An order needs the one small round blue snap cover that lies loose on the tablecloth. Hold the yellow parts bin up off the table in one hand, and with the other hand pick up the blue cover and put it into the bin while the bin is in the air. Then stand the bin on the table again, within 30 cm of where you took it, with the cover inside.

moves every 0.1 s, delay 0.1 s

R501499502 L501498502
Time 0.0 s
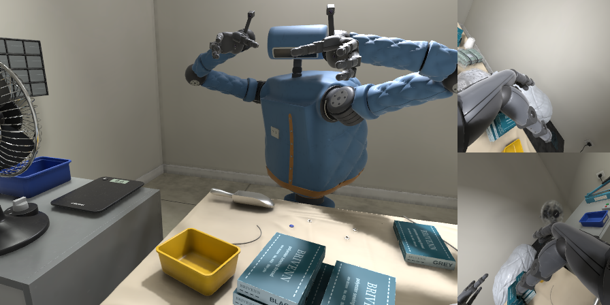C516 R508488492531525408405501468096t517487622i529606624m506607625r482607621e467513590 L547497412418518446444488582096t517513622i529394624m506393625r482393621e641506434

R501496502 L502495502
R502489502e503492503 L503489502e503486504
R503480503e505483505 L503481502e505473506
R504474504499500501500e507479506 L503474503499500501500e505466508
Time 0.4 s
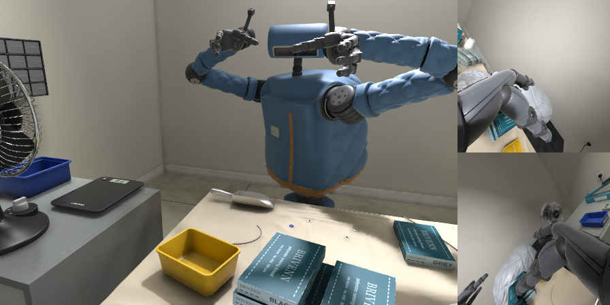C516 R508483493531525408405501468096t517487622i529606624m506607625r482607621e468509591 L548493412418518446444488582096t517513622i529394624m506393625r482393621e643501436

R502473502e506480505 L502473503e504466508
R499476501e506481504 L500475501e502468506
R499477501e505481505 L500477500e502469505
R499478501e505482505 L500478501e501469505
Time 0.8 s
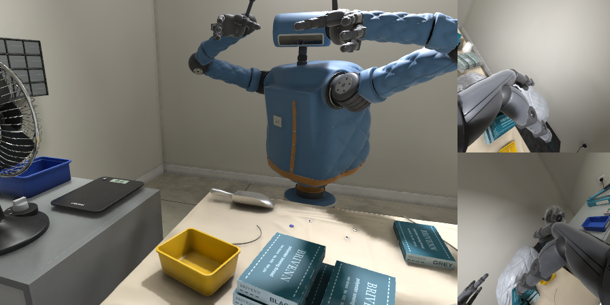C516 R508473493531524408405500468096t517487622i529606624m506607625r482607621e471499593 L548482412418517446444488582096t517513622i529394623m506393625r482393621e645486439

R499479502e505483505 L500479501e500469505
R499483501e504485504 L499482501e500471504
R499489501e503489504 L499488501500500499500e499476502
R499496501500500499500e501497502 L499495501e498487500
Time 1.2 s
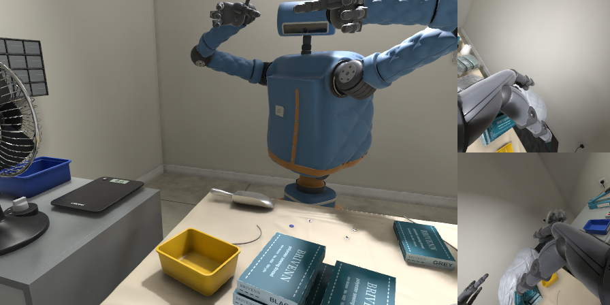C516 R508466493531524408405500468096t517487622i529606624m506607625r482607621e473492595 L548475412418517446444488582096t517513622i529394623m506393625r482393621e645474441

R499499501e500501500
Re500501499
hold
hold
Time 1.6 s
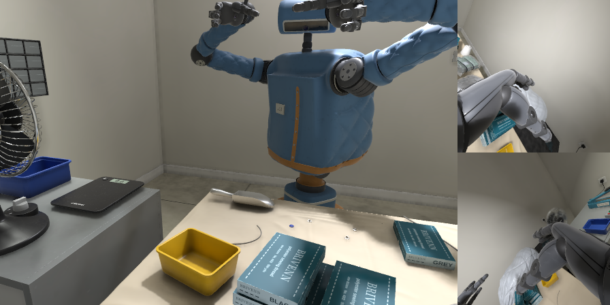C516 R507466492531524408405501468096t517487622i529606624m506607625r482607621e473493596 L547475412418518446444488582096t517513622i529394623m506393625r482393621e645474441

hold
L500500502501501501500
L497503502503502501500e499499498
L494507502506504502500
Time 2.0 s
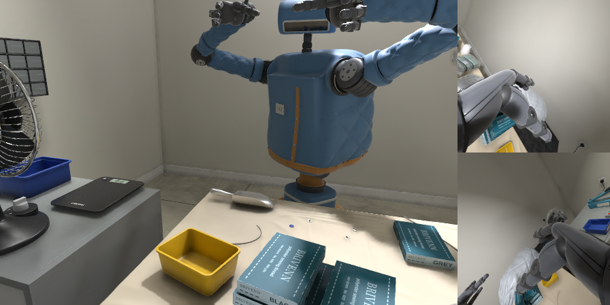C516 R507466492531524408405501468096t517487622i529606624m506607625r482607621e473492596 L547475412417518447445487582096t517513622i529394623m506393625r482393621e645475441

L492511503509505503500e498504496
L488515504512507504500e498507495
L485517507515509505500e498510493
L483520509517510506500e497513492
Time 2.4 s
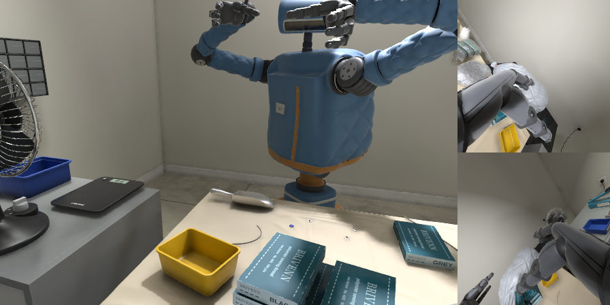C516 R507466492531524408405501468096t517487622i529606624m506607625r482607621e473492596 L542482413412520458453471584096t517513622i529394623m506393625r482393621e645477439

L481522512520511508500e497515491
L478522516523512510500e496518490
L476519521526513512500e495520489
L476518524529514513500e495522490
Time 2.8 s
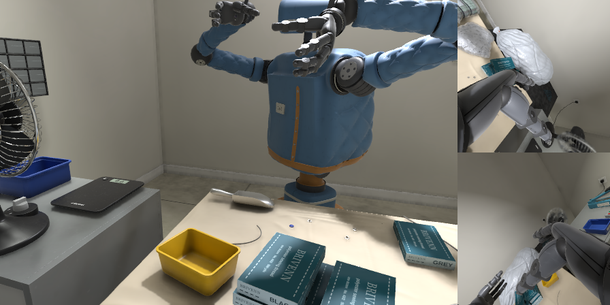C516 R507466492531524408405501468096t517487622i529606624m506607625r482607621e473492596 L530493420403516484477435572096t517513622i529394623m506393625r482393621e643486434

L476513527532514515500e495523490
L476507529535513517500e493527489
L477500530537513518500e492527490
L478493528539512519500e490529490
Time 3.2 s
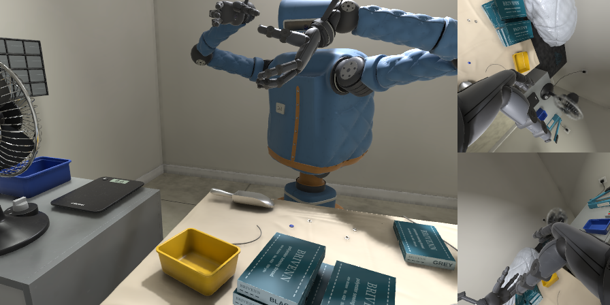C516 R507466492531524408405501468096t517487622i529606624m506607625r482607621e473492596 L519496433401492506510405531096t517513622i529394623m506393625r482393621e641497429

L480485525542511521500e490530491
L484480518545509522500e488531491
L487475510546508522500
L489472501547506522500e484537494
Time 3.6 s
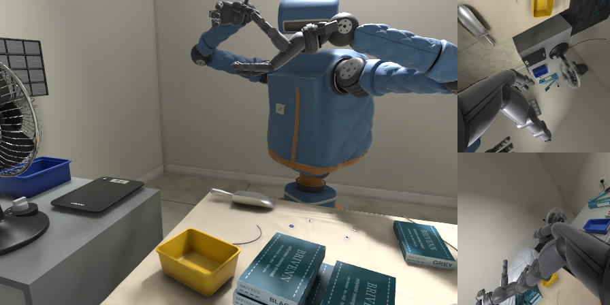C516 R507466492531524408405501468096t517487622i529606624m506607625r482607621e473492596 L511487440411455501542416464096t517513622i529394623m506393625r482393621e636509426

L492473490549504521500e481541495
L494478479550503520500e481539498
L495484468551501519500e481537499
L495493461551499518500e480536501
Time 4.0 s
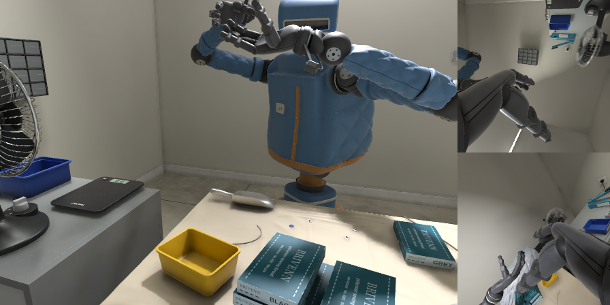C516 R508466492531524408405501468096t517487622i529606624m506607625r482607621e473492596 L508478431426441468556471423096t517513622i529394623m506393625r482393621e631521425

L495504456550498516500e479535503
L495516453550496514500e479533505
L494528454549495512500
L492539457548494510500
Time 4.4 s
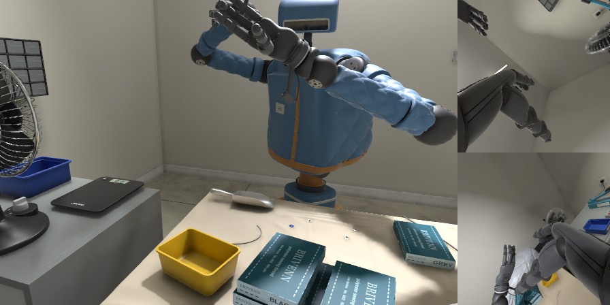C516 R507466492531524408405501468096t517487622i529606624m506607625r482607621e473492596 L506485407442472424557553437096t517513622i529394623m506393625r482393621e621539426

L491549464546494507500
L491556472544493505500e480524509
L491561480542493502500e481521509
L491563489539493500500e481520510
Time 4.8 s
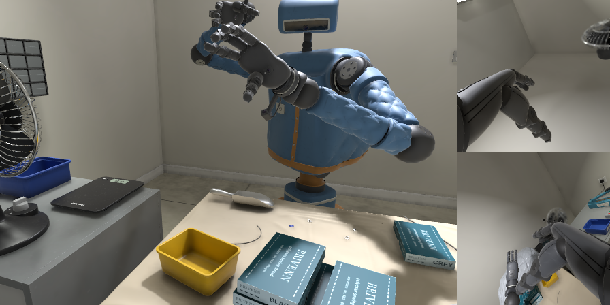C516 R507466492531524408405501468096t517487622i529606624m506607625r482607621e473492596 L503508393450517415554583484096t517513622i529394623m506393625r482393621e614548429

L491563498536493499500e481519510
L492559504533493498500e482517510
L494555510530494496500e483515510
L495550514526495495500e485512510
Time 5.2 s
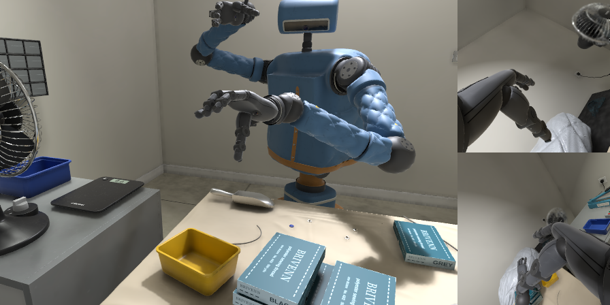C516 R507466492531524408405501468096t517487622i529606624m506607625r482607621e473492596 L499541393459564435554574539096t517513622i529394623m506393625r482393621e605557435

L496545517523495495500e486511509
L498538518520496495500e487509508
L499531517516497495500e490508507
L500524515513498496500e491506506
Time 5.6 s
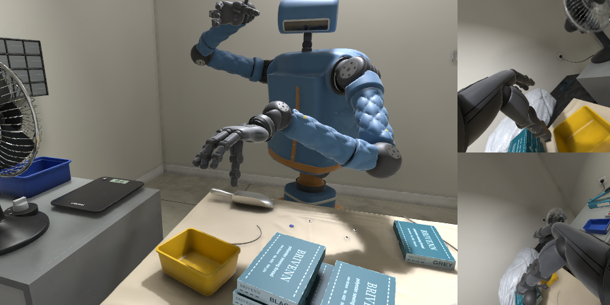C516 R507466492531524408405501468096t517487622i529606624m506607625r482607621e473492596 L497560401468584456556554563096t517513622i529394623m506393625r482393621e600562438

L500517513509498497500e492505505
L500511510506499497500
L500504505
L501500502501500500500
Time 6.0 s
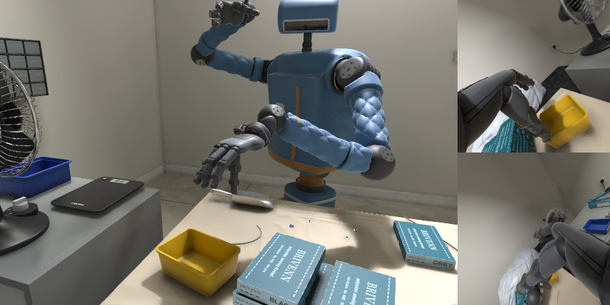C516 R507466492531524408405501468096t517487622i529606624m506607625r482607621e473492596 L497566405472589464556546569096t517513622i529394623m506393625r482393621e599563439

hold
hold
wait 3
L501496502
hold
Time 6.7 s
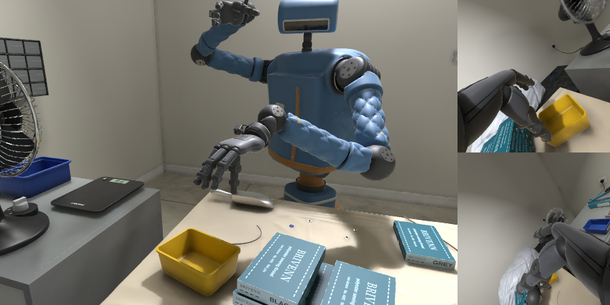C516 R507466492531524408405501468096t517487622i529606624m506607625r482607621e473492596 L497566405471589465556545569096t517513622i529394623m506393625r482393621e599563440

hold
hold
L501508502t500495501i499505501m500506500r501506500
L501519502t500489502i499511501m500511500r501511500
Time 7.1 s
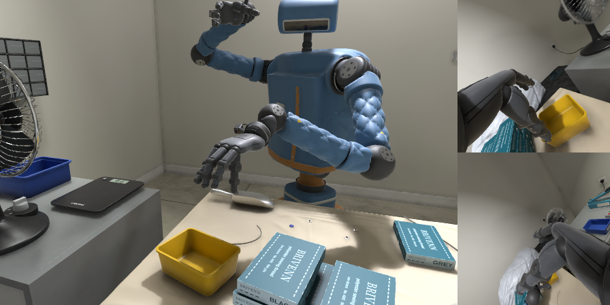C516 R507466492531524408405501468096t517487622i529606624m506607625r482607621e473492596 L498567406471589465556546569096t517512622i529395624m506394625r482394621e599564440

L501531501i499511501m500512500r501512500
L501536500t500488500i499512500m500512500r501512500
L501530501t500489500i499512500m500512500r501512500
L500520502500500500500t500490500i499511500m500512500r501512500
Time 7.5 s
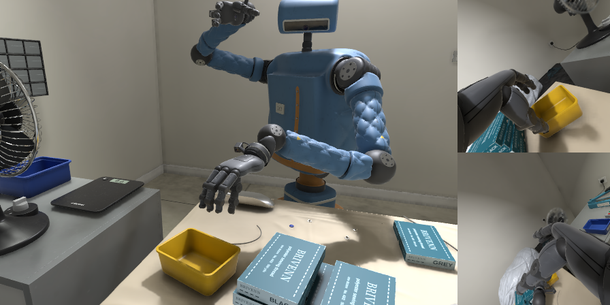C516 R507466492531524408405501468096t517487622i529606624m506607625r482607621e473492596 L498580405471589465556545569074t517499624i528409625m506408625r483408621e602567443

L500510502t500489500i499511500m500512500r501512500e499501501
L501503501t500488500i499512500m500512500r501512500
L501499500t500490500i499510500m500511500r501510500
Lt500491500i500505500m500505500r500505500
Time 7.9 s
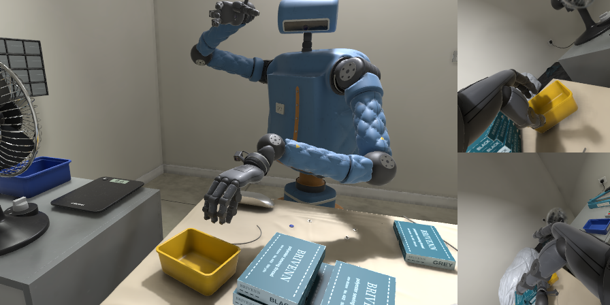C516 R507466492531524408405501468096t517487622i529606624m506607625r482607621e473492596 L498585405471589465556545569042t517484624i526425625m506425625r485425621e603569444

Lt500498500i500503500m500503500r500503500
Lt500497500
Rt500502501i500498501m500497500r500497500 L500500501i500503500m500502500
R500503502501499502500t500508502i499492501m500492500r501492500 L496507499i500501500m500501500
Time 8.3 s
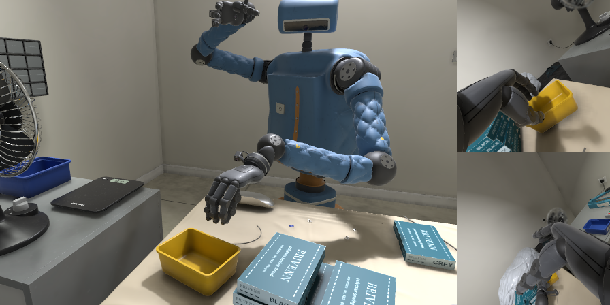C516 R507466492531524408405501468096t517488622i529606624m506606625r482606621e473492596 L498585405471589465556545569035t517480624i526428625m506428625r485428621e603569444

R500508501501497504500t500511501i499489501m500488500r501488500 L493517496i500499500
R499513501500494506500t500511501i499488500m500488500r501489500 L493525495i500499500
R497517501500493508500t500512500i499489500m500488500r501488500 L495529496t500497500i500504500m500503500r500503500
R497519502500493510500t500512500i499488500m500488500r501488500 L497527498t500494500i499506500m500505500r500505500
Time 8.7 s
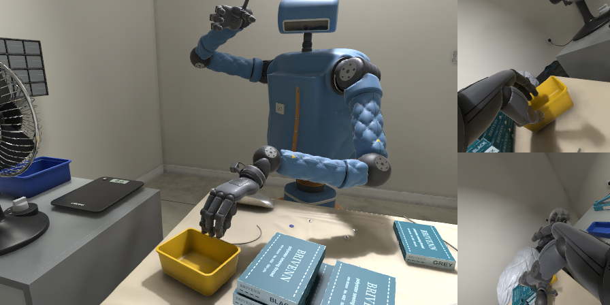C516 R507472492536528411408493461074t517501624i528591625m506592625r483592621e471497599 L494596403472589465556545569033t517479624i526429625m506429625r485428621e600572447

R498520502501492510500t500512500i499488500m500488500r501488500 L499521498m500505500r500505500
R499521501501491510500t500511500i499488500m500488500r501488500 L500511499t500495500i499506500m500505500r500505500
R498522501501491510500t500511500i499489500m500488500r501488500 L501501501t500495500i499506500m500505500r500505500
R498522501500492510500t500510500i500495500m500495500r500495500 L501488502t500495500i499506500m500505500r500505500
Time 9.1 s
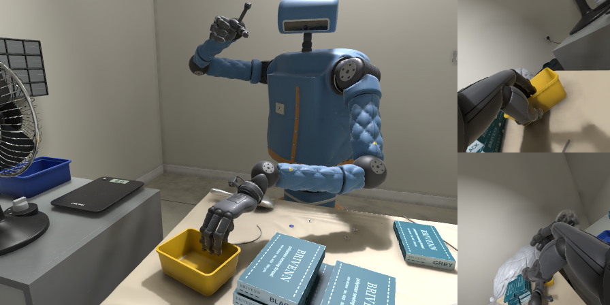C516 R506482492542535416416479450045t517515624i526576625m506577625r485577621e469504604 L494602402471589465556545569020t517472624i525437625m506435625r486435621e600573449

R498522501500492510500t500502500i500496500m500495500r500496500 L502478502500501499500t500495500i499506500m500505500r500505500
R498522501501492511500t500502500r500498500 L502473504500506499500t500495500i499506500m500505500r500505500e506487485
R497522500501492510500t500502500i500497500m500498500 L504474507500512500500t499495500i499507500m500505500r500505500
R497522500501492510500t501513498i499492499m500496499 L505478509500516500500t499495500i499507500m500505500r500505500
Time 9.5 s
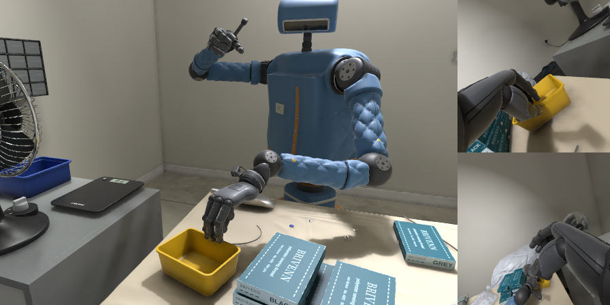C516 R505492492546542422427467440036t517520624i526572625m506572625r485573621e469510609 L495592404469589468563545564007t517466624i524444625m506441625r486441621e603568444

R498522500501492510500t500502500i500499500m500499500 L505483510500518500500t500494500m500505500r500506500
R498522501501492510500i500502500 L506486511500519500500t500494500i500503499m500505500r500506500
R498522501501491510500 L507488512500519499500t500497500i500502499m500501500
R498522501501491510500m500501500 L507489513500519499500t501493498i500504498m500502499
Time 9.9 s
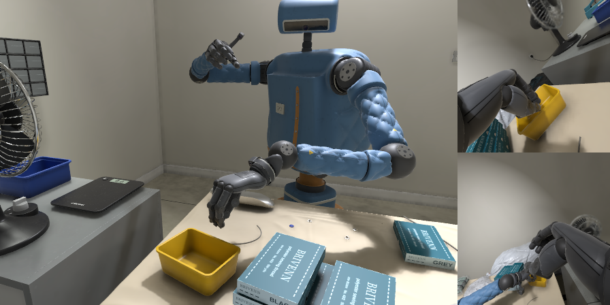C516 R504503492548551428442458431032t517522624i526572625m506571625r485572621e469512613 L497586409462590477578544544000t516461624i524450625m506447625r487447621e613559436

R499522500500492510500 L507490515500519500500t501495498i500501499m500502499
R499522500500492510500 L507491516501519500500i500499500
R499522501501492510500 L507493517501519500500
R498521501501492510500 L508494517500519500500t501494498i500500499
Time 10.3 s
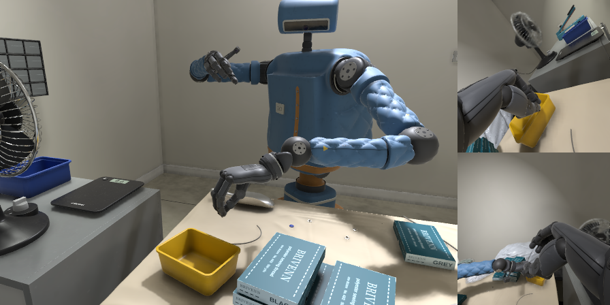C516 R503514492548558435458450424034t517522624i526572625m506572624r485572621e469510615 L499583416457590489588544519000t516461624i524451624m506449624r487448621e619546429

R498521501501492510500 L509495518500519499500t501495498i500500499
R499519501501493509500 L508496517501517499500i500499499e499469489
R500516500501493508500 L507497515501514500500
R500516500501493508500 L507497514500514500500t501495499e499491497
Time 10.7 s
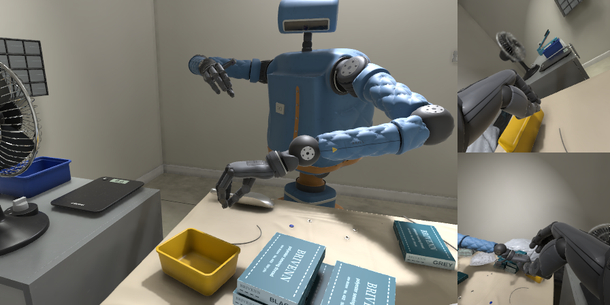C516 R502522492547565440473447420034t517522624i526572625m506572624r485572621e469503615 L502582423457590499590543499000t516461623i524451624m506449624r487448621e620535425

R499517501500494509500 L508498517500516499500e499505501
R499518501501493509500 L507498520500517499500e499513504
R499519501501492510500 L507498522501519500500e497514504
R500519501501492511500 L509497522501519500500
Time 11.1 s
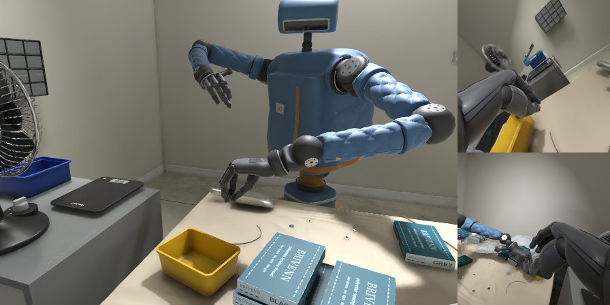C516 R501531491544572446492444418034t517522624i526572625m506572624r485572621e473485608 L505582431459590511587543474000t516461624i524451624m506449624r487448621e620536425

R500521501501492510500 L509498523500519500500t501496498i500498499
R500520501501492510500 L508498522500519500500i500498500
R500520501501492510500 L508499521500519500500i500500499
R500518501501492510500 L508498521500519500500t500497499
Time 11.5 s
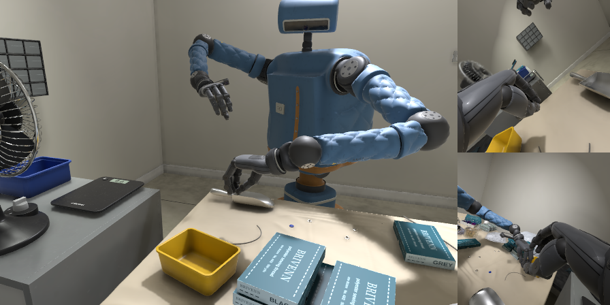C516 R500541491538579452510445417034t517522624i526572625m506572624r485572621e475482601 L509582441464590523576543451000t516460623i524448625m506449624r487448621e618540426

R500518501501491510500 L508497521500519499500
R500518501501491511500 L508497520500519499500
R500517501501492511500 L508497520500519499500
R500516501500493510500 L507496520500519499500
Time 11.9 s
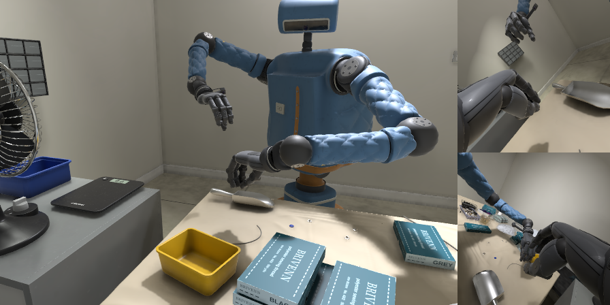C516 R499550491531585458530449419034t517522624i526572625m506572624r485572621e477481595 L513581450473591532559542431000t516460623i524448624m506449624r487448621e612543427

R500514501500493509500 L506495519500519500500t501497499
R500512501501493508500 L506495517500517500500
R501509501501495506500 L505495513500513499500
R501505501500497504500 L504496509500509499500t501497500i500502499
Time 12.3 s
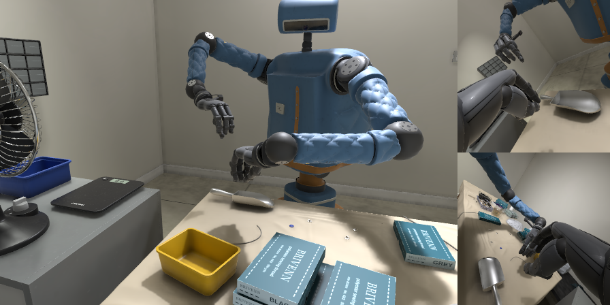C516 R499556491525589461543454422034t517522624i526572625m506572624r485572621e478481590 L515580457482591538540542418000t516459623i524448625m506448624r487448621e605546428

R500502501500498502500 L502497506500505500500
R500500501500499501500 L501498503500502500500
R501499501 Lt501496499
hold
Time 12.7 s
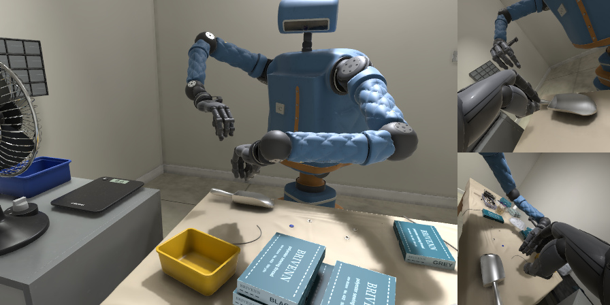C516 R499557491523589462546455423034t517522624i526572625m506572624r485572621e478482589 L516579458484591539536542417000t516459623i524448624m506448624r487448621e603546428

hold
Li500503499m500501500
Li500504499
hold
R501498503
Li500503499
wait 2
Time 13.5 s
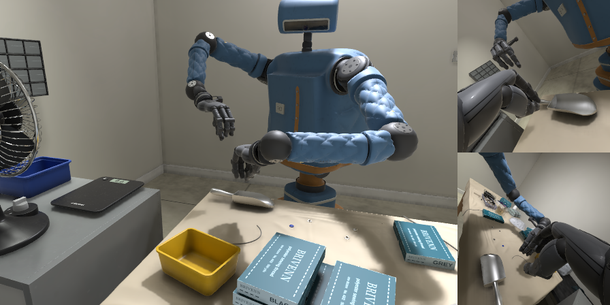C516 R499557492523589462546455423034t517522624i526572625m506572624r485572621e478481590 L516579458484591539536542417000t516459623i524448625m506448624r487448621e603546428

L499498498500496500500t500498499i500502499
L498498494500492500500t500504500i500496500m500495500r499494500e507495497
L497498490500487501500t500514501i501486501m500484502r499490500
R501498502 L496497486500484501500t500519501i502482501m500481501r498481500
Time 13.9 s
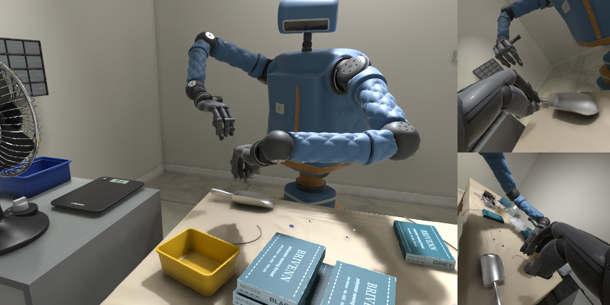C516 R499557491523589462546455423034t517522624i526572625m506572624r485572621e478481590 L515579457482591538541542419000t516460623i524447624m506448624r487447621e605545428

L495496485500483500500t501516500i501484500m500485500
L494495484499482500500
L495495484499482501500
L495494484500482501500t500501500
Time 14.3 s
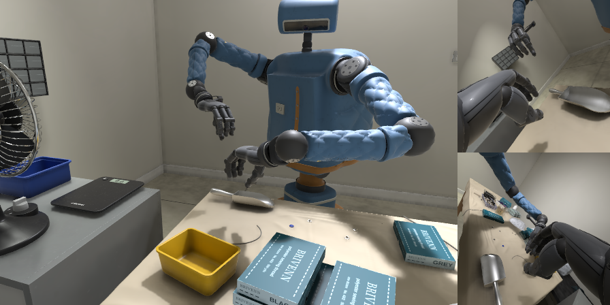C516 R499556492523589462546455423034t517522624i526572625m506572624r485572621e478481590 L512578448471591531562542434033t517478623i526429625m506429625r485429621e614541426

L495494485500482501500r500499500
L494494485500482501500
L494493484500482500500
L494493483499482500500
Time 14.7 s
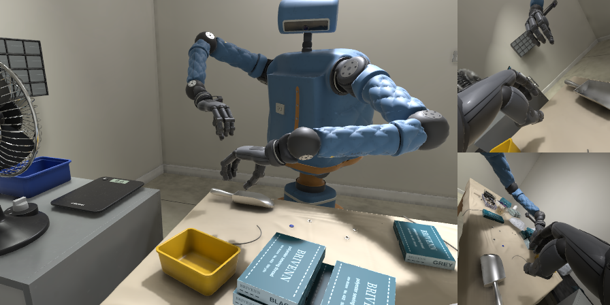C516 R499556492523589462546455423034t517522624i526572625m506572624r485572621e478481590 L509576440463590522577543454034t517479624i526428625m506428625r485428621e620537425

L494493484499482501500
L494493484500482501500
L494494484500482500500
L494494485500482500500
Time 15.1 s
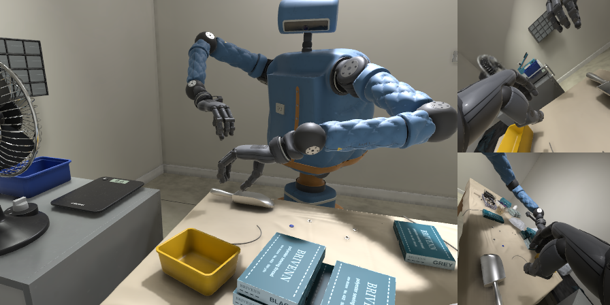C516 R499556492523589462546455423034t517522624i526572625m506572624r485572621e478481590 L506574432458590511587543476034t517479624i526428625m506428625r485428621e623531424

L494494486500483501500
L494495487500483501500
L494496486500483500500
L494497486500482500500
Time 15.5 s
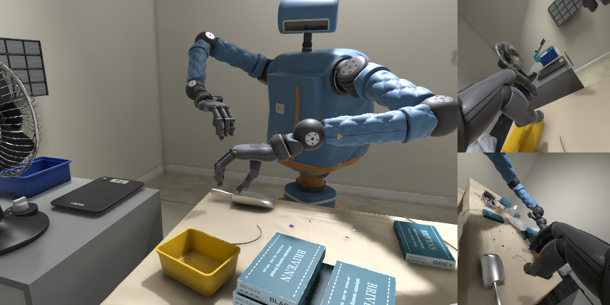C516 R499556492523589462546455423034t517522624i526572625m506572624r485572621e478481590 L503572425456590500590544500034t517479624i526428625m506428625r485428621e622531424

L494498486499481501500
L494499486499481501500
L494500487500482501500
L495502487500482501500
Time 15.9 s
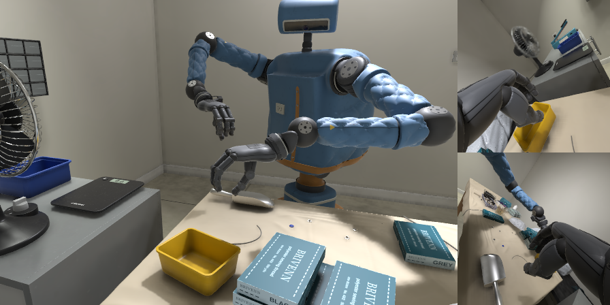C516 R499556492523589462546455423034t517522624i526572625m506572624r485572621e478481590 L501572418457590489587544521034t517479624i526428625m506428625r485428621e621537426

L495504488499482500500
L495505489499482500500
L495507490499482501500
L495509491499482500500
